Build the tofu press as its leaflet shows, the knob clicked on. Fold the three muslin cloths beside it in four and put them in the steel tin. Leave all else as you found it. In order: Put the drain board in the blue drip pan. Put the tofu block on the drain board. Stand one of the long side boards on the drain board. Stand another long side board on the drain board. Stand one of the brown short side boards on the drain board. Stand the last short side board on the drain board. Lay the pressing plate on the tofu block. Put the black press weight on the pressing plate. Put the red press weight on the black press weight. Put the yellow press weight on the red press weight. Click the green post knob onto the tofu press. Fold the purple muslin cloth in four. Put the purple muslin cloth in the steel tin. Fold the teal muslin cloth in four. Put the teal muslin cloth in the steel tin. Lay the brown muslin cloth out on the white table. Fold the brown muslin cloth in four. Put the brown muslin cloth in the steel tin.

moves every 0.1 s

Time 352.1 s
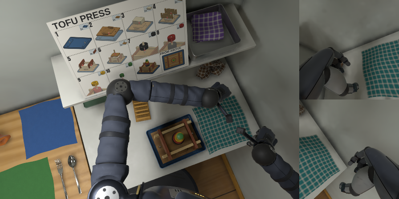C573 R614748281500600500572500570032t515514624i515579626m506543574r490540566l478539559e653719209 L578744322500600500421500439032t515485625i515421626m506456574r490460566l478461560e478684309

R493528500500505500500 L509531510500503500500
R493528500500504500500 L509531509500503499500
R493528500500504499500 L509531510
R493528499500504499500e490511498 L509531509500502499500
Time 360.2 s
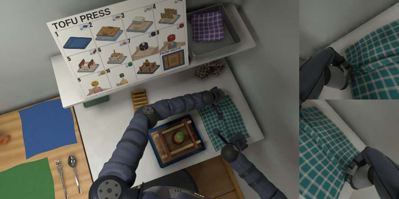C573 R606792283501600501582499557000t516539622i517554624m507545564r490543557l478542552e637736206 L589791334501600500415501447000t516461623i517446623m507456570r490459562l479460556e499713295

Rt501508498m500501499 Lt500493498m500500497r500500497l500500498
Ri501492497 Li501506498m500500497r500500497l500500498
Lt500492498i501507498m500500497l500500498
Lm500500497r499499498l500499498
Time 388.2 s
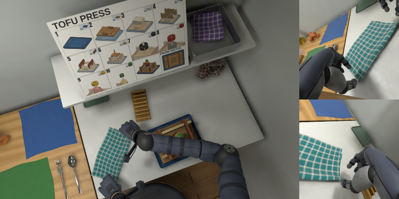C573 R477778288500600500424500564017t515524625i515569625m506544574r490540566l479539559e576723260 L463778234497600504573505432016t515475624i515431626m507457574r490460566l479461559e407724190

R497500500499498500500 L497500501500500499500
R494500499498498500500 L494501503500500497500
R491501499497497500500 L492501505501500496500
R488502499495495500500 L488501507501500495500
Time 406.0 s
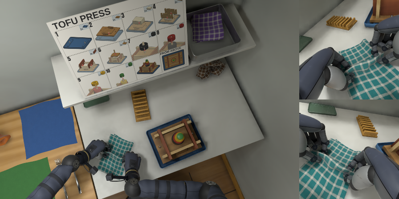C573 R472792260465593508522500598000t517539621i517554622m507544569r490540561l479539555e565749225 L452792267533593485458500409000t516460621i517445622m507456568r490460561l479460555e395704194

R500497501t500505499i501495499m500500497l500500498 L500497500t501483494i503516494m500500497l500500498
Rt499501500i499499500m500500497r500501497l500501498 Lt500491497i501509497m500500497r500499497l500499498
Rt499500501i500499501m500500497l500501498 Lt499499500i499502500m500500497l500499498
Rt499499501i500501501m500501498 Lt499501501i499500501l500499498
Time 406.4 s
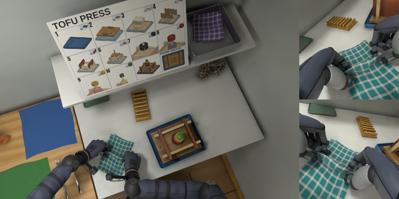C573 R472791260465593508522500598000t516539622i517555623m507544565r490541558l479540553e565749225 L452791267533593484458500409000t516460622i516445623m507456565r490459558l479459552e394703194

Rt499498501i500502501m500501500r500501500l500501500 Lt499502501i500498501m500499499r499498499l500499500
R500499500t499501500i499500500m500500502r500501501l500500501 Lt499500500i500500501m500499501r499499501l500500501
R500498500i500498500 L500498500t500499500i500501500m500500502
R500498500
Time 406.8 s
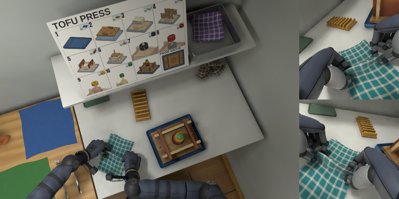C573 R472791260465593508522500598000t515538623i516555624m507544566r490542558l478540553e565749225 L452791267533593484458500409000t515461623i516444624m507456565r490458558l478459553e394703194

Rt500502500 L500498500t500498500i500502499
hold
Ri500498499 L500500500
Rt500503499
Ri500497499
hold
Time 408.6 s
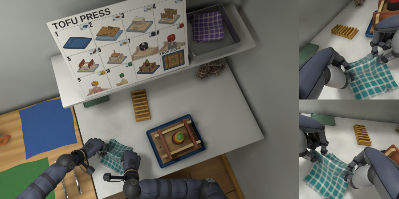C573 R473776260465593508522500598000t515539623i516555624m507544566r490542559l478540553e563748228 L452776267533593485458500409000t516460623i516444624m507456566r490458558l478459553e390691195

R500489500 L500488500
R500490500 L500490500
R500492500 L500492500
R500494500 L500495500
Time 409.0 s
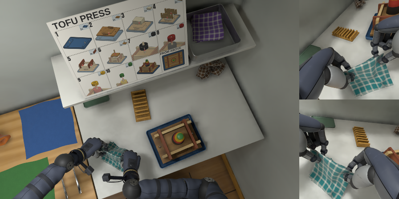C573 R473773260465593508522500598000t515539623i516555624m507544566r490542559l478540553e562748228 L452773267533593485458500409000t516460623i516444624m507456566r490458558l478459553e389688194

L500497500
hold
R500499500
hold
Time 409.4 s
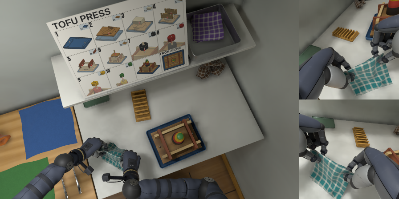C573 R473772260465593508522500598000t515539623i516555624m507544566r490542559l478540553e562748228 L452772267533593485458500409000t516460623i516444624m507456566r490458558l478459553e389688194

hold
hold
R500497500 L501497500501500500500
R500494501 L501493500
R500492501500499500500 L500491500502501499500
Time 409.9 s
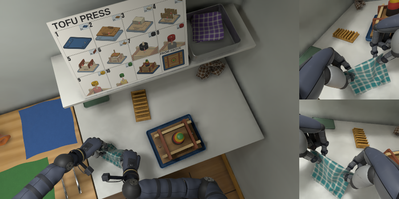C573 R472770260465593508522500598000t515539623i516555624m507544566r490542559l478540553e562747229 L452770267533593485458501409000t516460623i516444624m507456566r490458558l478459553e389687194

R501490501500498500500 L500489500502501499500e497494497
R501487501500498500500 L500488500503500499500
R501485501500498500500e499496508 L500485501503500499500
R501483501500497500500e499496510 L500483500503500498500
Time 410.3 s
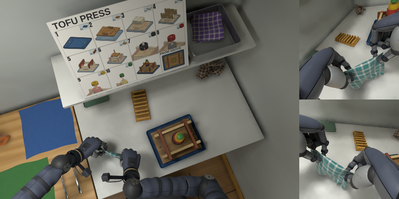C573 R473764260465593507519500598000t515539623i516555624m507544566r490542559l478540553e562746231 L452764267534593489457505410000t516460623i516444624m507456566r490458558l478459553e387685192

R501481502500497500500 L501480500504501498500
R502480503500497500500 L501479500505500498500
R503477503501496500500 L503478500506499498500
R506476503501495500500 L504477500506498498500
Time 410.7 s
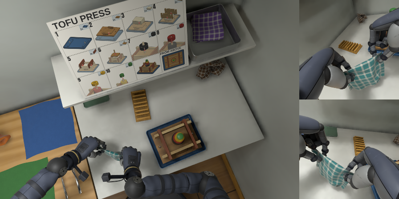C573 R474755261464593505513499599000t515539623i516555624m507544566r490542559l478540553e561745235 L453755268537593497458514410000t516460623i516444624m507456566r490458558l478459553e385682188

R507477504501494499500 L506477499506497498500
R507481504501494500500 L506480499506495499500
R507484504501495500500e508493511 L507484499505496499500
R508485504502495500500e508493511 L508485498505497499500
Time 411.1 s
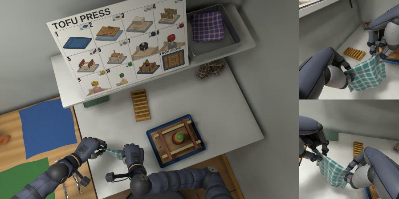C573 R477747263464593504505497600000t515539623i516555624m507544566r490542559l478540553e563742239 L455747268538592507463522410000t515460623i516444624m507456566r490458558l478459553e384672187

R508483504502494500500e508493511 L509484497505495500500e495511486
R511478505502492500500 L511478497508493500500e492532475
R513472505503491500500 L511473498510491500500e495539475
R514471506503490500500 L512471498510490500500i500502500e499534481
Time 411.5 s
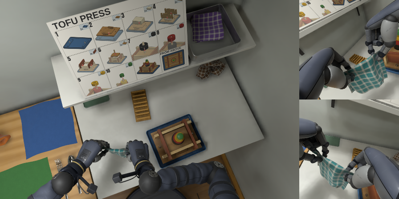C573 R482737265464593504493493600000t515539623i516555624m507544566r490542559l478540553e568739244 L460737267537590522473533409000t515460623i516444624m507456566r490458558l478459553e381682179

R514472507503490500500 L513472498510490501500t500497499i500504499e502527489
R514472508503490500500 L514473498509490502500t500498499i500503499m500499499r500500499e504521497
R513474506503490499500 L514474498507489503500t500496499i500504499e505516505
R512475505503491499500 L514475498506488504500t500498499i500503499r500499499l500500499e507511514
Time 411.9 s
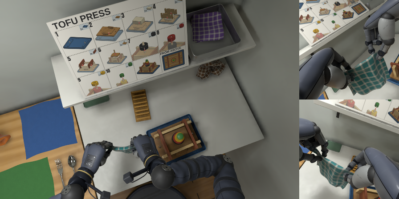C573 R487725268464593502478489597000t515539623i516555624m507544566r490542559l478540553e573733251 L465725267529588538486543411000t515460623i516445624m507455565r490458558l478459553e383692177

R511476505502491498500 L514476497504487505500t501496499i501504499
R511477505502491498500 L514477496502487505500t501495498i501505498m500500499r500499499
R510477505503491498500 L514478497501487505500t501493498i501507498
R510478505503491498500 L514478497500486506500t501492497i501508497m500500498r500500499l501499499
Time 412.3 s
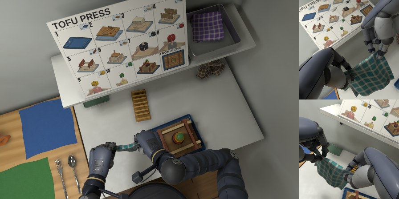C573 R492715270467594502465486593000t515539623i516555624m507544566r490542559l478540553e576727256 L471715266515588545501546411000t515460623i516445624m507455564r490457557l478459552e388694189

R510478505503492497500 L514479497499486506500t501491497i502509497
R509479504503492498500 L514480497499487506500
R508480504503492498500 L513481497499487506500i501509497
R508482504503493498500e509484510 L512482497499488506500
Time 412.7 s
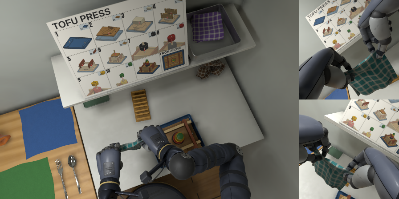C573 R496706272470595502454483587000t515539623i516555624m507544566r490542559l478540553e579721261 L476706264499589546515545412000t515460623i517445625m507455563r490457556l478458551e399692207

R507483503503494499500e514479512 L511484498499489506500
R506485502502494499500e515479510 L511485498498490505500t501492497i501507497e530485530
R506486502502494499500 L512486498498492504500t501496499i501504499e525469526
R505487503502495499500 L511487498499493504500t501497499i501502499m500500501e518437522
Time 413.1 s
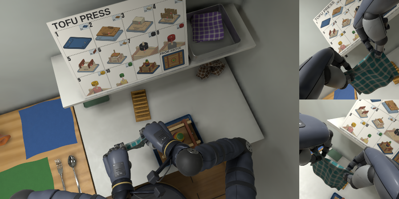C573 R499700273471596503446481582000t515539623i516555624m507544566r490542559l478540553e584713265 L480700264487589543524545414000t515461623i516445625m507455563r490457556l478458551e411684220

R504488502502496499500 L506489498499492503500i501503499m500500502r500500501l500501501e518428515
R504490501502496499500 L504489499499492503500t500495499i500504499e516443509
R503491501501497500500 L504491499499494502500t500494498i500506498e517465506
R503493501501497500500 L504493499499496502500t500495499i500505499m500500499r500500499e514473503
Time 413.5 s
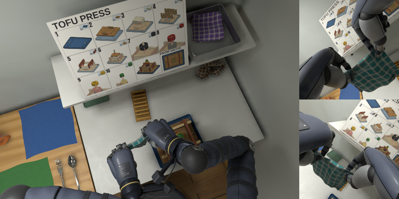C573 R500695274472596504442480579000t515539623i516555624m507544566r490542559l478540553e585711266 L482696263479589541531546417000t515460623i516445625m507455564r490457557l478459552e418660225

R502495501 L503494500499497501500t501497499i501503499m499500500e511477501
R501497501501499499500 L503496499499497501500r500500501e509486502
R501497501 L502497499t501496499m500500502l501500501e506491501
R500498500500499500500
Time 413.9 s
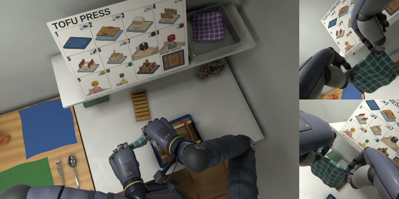C573 R501694274473596505440479577000t515539623i516555624m507544566r490542559l478540553e585709267 L483694263477589540533545417000t515460623i517445625m506455565r490457558l478459552e422653226

R500499500
Li500504499r500501500
hold
hold
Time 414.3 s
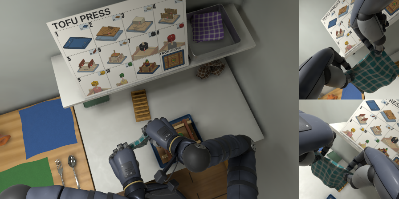C573 R501694275472596504440479577000t515539623i516555624m507544566r490542559l478540553e586709267 L483694263477589539533545417000t515460624i516445625m507455566r490458558l479459553e422652225

Lm500501500
hold
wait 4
B500500494
B500500482
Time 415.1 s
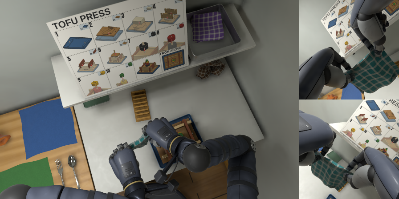C573 R501694275472596504440479577000t515539623i516555624m507544566r490542559l478540553e586709267 L483694263477589540533545417000t515460624i516445625m507456566r490458558l479459553e423653226

B500500468
R502500500 L502500500 B500500456
R503500500 L503500500 B500500445
B500500437
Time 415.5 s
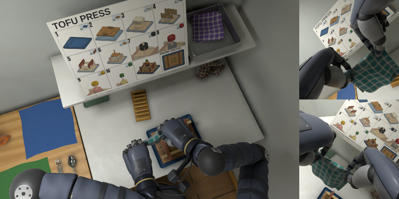C573 R516694276473596508450479584000t515539623i516555624m507544566r490542559l478540553e599709257 L496694266482589542522545414000t515460624i516445625m507456566r490458558l479459553e432653237

B500500430
B500500426
R500500499500501500500 B500500424
R501500499 B500500424
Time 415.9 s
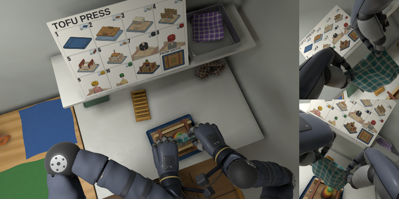C573 R541694273476596513470479593000t515539623i516555624m507544566r490542559l478540553e618709237 L520694269492589545503545411000t515460624i516445625m507456566r490458558l479459553e451653254

B500500426
B500500431
B500500439
B500500448
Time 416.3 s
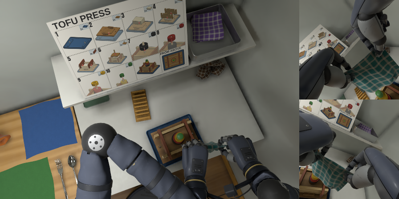C573 R565694266479596518490479597000t515539623i516555624m507544566r490542559l478540553e632709215 L543694266501589546485545412000t515460624i516445625m507456566r490458558l479459553e472653266

B500500459
R498500501 B500500471
B500500484
R498499501500499500500 L498500501 B503500495
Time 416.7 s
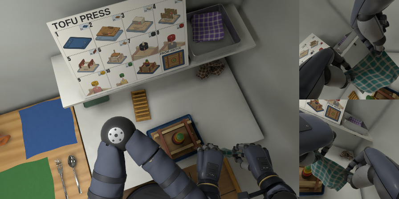C573 R574694261481596520499479598000t515539623i516555624m507544566r490542559l478540553e637709204 L553694263505589545476545414000t515460624i516445625m507456566r490458558l479459553e482653270

B514500500
B529500501
B542500501
B551500501
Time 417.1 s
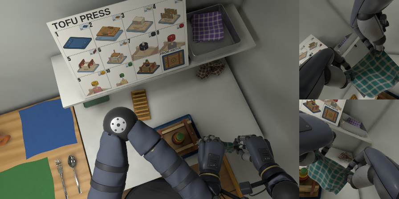C573 R576693270481596521498479598000t515539623i516555624m507544566r490542559l478540553e640709214 L555694272506589546476546414000t515460624i516445625m507456566r490458558l479459553e484653280

B556500500
B554500500
B546500500
B533500500
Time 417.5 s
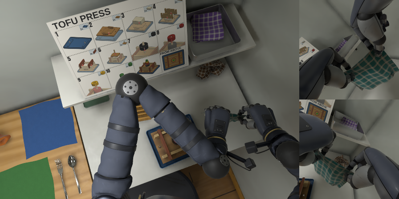C573 R583695295480596520498480598000t515539623i516555624m507544566r490542559l478540553e645709236 L561695296505589545476545414000t515460624i516445625m507456566r490458558l479459553e490653302

B518500500
B505500506
B500500520
R497499497 B499500539
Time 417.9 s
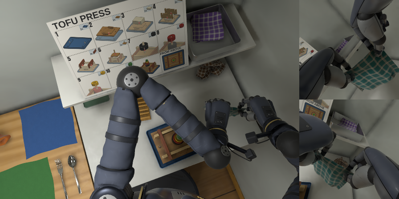C573 R582694299480596520496479598000t515539623i516555624m507544566r490542559l478540553e645709243 L560694300504589545478545413000t515460624i516445625m507456566r490458558l479459553e489653306

L497500501 B499500553
B500500559
L498500502500499500500 B500500556
R500499499 L500499499 B500500545
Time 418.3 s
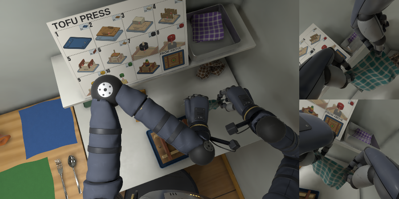C573 R563695307477596516480479596000t515539623i516555624m507544566r490542559l478540553e636710262 L541694305497589545493545411000t515460624i516445625m507456566r490458558l479459553e471653298

B500500527
hold
R503500500 L503500500
hold
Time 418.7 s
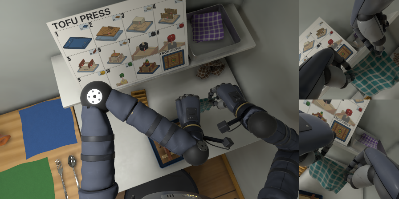C573 R558694308476596515475479595000t515539623i516555624m507544566r490542559l478540553e632709267 L536694305494589546498546411000t515460624i516445625m507456566r490458558l479459553e467653295

hold
R499500499
L499500499500501500500
hold
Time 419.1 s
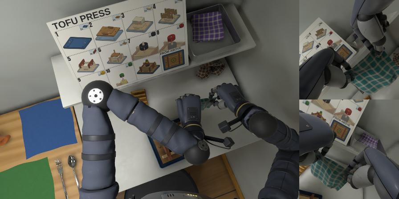C573 R558694308476596515476479595000t515539623i516555624m507544566r490542559l478540553e633710267 L537694305494589546497545411000t515460624i516445625m507456566r490458558l479459553e467653295

hold
hold
hold
hold
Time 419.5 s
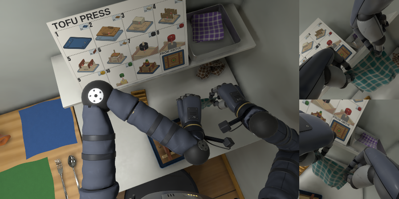C573 R558694308476596515476479595000t515539623i516555624m507544566r490542559l478540553e633710267 L537694305494589545497545411000t515460624i516445625m507456566r490458558l479459553e467653295

hold
hold
hold
hold
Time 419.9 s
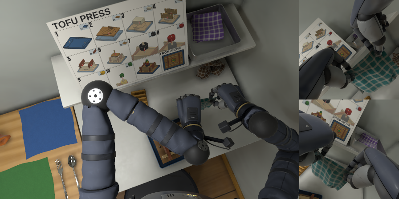C573 R558694308476596515476479595000t515539623i516555624m507544566r490542559l478540553e633710267 L537694305494589545497545411000t515460624i516445625m507456566r490458558l479459553e467653295

hold
hold
hold
hold
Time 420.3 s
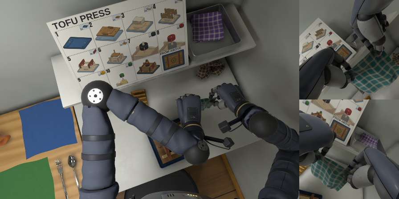C573 R558694308476596515476479595000t515539623i516555624m507544566r490542559l478540553e633710267 L537694305494589545497545411000t515460624i516445625m507456566r490458558l479459553e467653295

hold
hold
hold
hold
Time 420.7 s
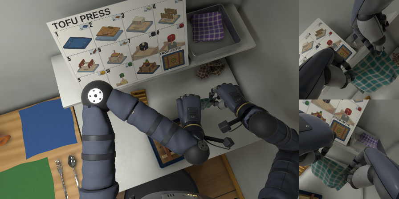C573 R558694308476596515476479595000t515539623i516555624m507544566r490542559l478540553e633710267 L537694305494589545497545411000t515460624i516445625m507456566r490458558l479459553e467653295

hold
hold
hold
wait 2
R501498502 L501498502e500495499
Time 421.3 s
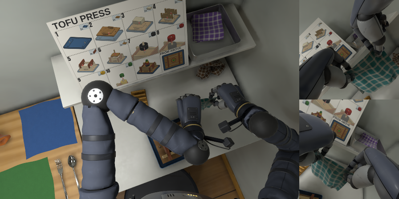C573 R558694308476596515476479595000t515539623i516555624m507544566r490542559l478540553e633710267 L537694305494589545497545411000t515460624i516445625m507456566r490458558l479459553e467653295

R502496504 L502496504e501490497
R504494505 L503494505e501487496
R504493506500499500500 L504492506500499500500e502486496
R505491509 L505490508e503481494
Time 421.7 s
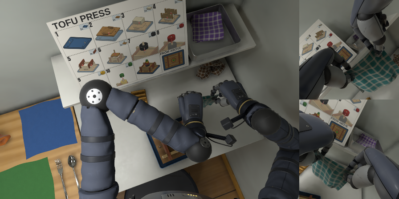C573 R559692310476596515475479595000t515539623i516555624m507544566r490542559l478540553e633708268 L538692307494589545498545411000t515460624i516445625m507456566r490458558l479459553e467648294

R506489511500499500500 L507490509e503478493
R507488512 L507488511500499500500e503476491
R508487512500499500500 L507487512e504478491
R509485514 L509485513500499500500e504484493
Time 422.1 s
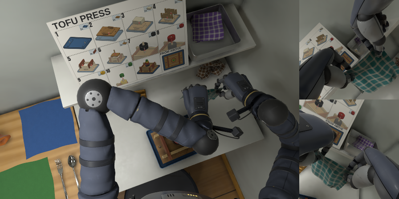C573 R562687315476596514474480594000t515539623i516555624m507544566r490542559l478540553e633705270 L541687312493589545499545411000t515460624i516445625m507456566r490458558l479459553e468638290

R509483516501499500500 L510483515500499500500
R510482518501498500500 L510482517500498499500
R511481520500498500500 L511481518
R512480521 L512479519500499500500
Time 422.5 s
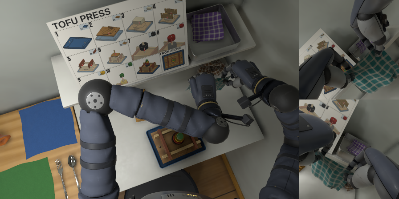C573 R567679323476596514471479594000t515539623i516555624m507544566r490542559l478540553e633700272 L546680319493589545501545411000t515460624i516445625m507456566r490458558l479459553e471635289

R512479521500499500500 L513478520501498500500
R513478522501498500500 L513478521501498500500
R513477522501498500500 L514478521500498500500t501495499e512492495
R512478521500498500500 L513478520
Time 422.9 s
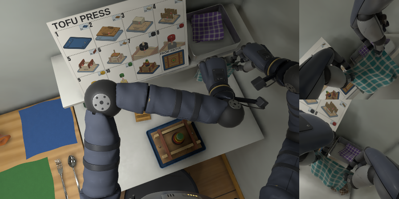C573 R572670333475596513469479593000t515539623i516555624m507544566r490542559l478540553e632693276 L551670328491589544504545411000t515460624i516445625m507456566r490458558l479459553e476632287

R511480521t500504499i500496499 L512479519501499500500t501494498i501506498
R509483520500499500500t500505499i501495499m500501499r500501499l500501499 L509483519501499499500t501492497i501508497m500499498r500499499l500500499
R507487520t500506498i501494498m500501498r499501498 L507486519501499499500t501496499i501505499e509503501
R505490520501499500500l500501498 L505490519500499500500m500500499e508505502
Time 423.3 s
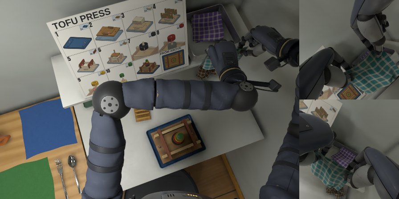C573 R577662341475596512467480592000t515539623i516554625m507545565r490542558l478541552e629686280 L556662336490589545505545411000t515460624i516445625m507455564r490458558l478459552e480632286

R504492520t500505499i500495499l501500499 L504492519m500500501r500500501l500500501
R502494520t500503499i500497499l501500500 L502494520t501495498
R501495520m500499501r500500501l501500501 L500495521t500494498
R499497521t500504499i501496499 L499497522
